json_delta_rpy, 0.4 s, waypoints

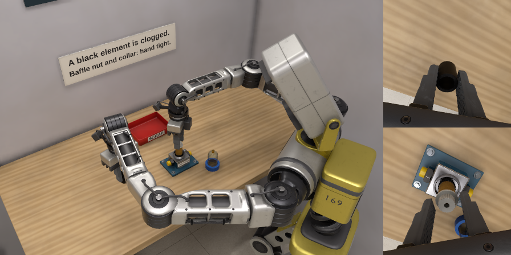R 492 13 112, 0 0 -100, 29 -96 0, 35. L 539 262 137, 0 0 -100, -19 -98 0, 25. Base. Camera -87 854 1047, 40 -65 -65, -85 -53 1

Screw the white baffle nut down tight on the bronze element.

{"right": {"position": {"x": -0.1, "y": 0.3, "z": 0.4}, "rotation": {"roll": 0.1, "pitch": 0.0, "yaw": 24.9}, "grip": 0.13}, "left": {"position": {"x": 0.0, "y": -0.1, "z": 0.3}, "grip": 0.17}, "base": {"forward": 0.1, "left": 0.0, "turn_left": 0.0}}
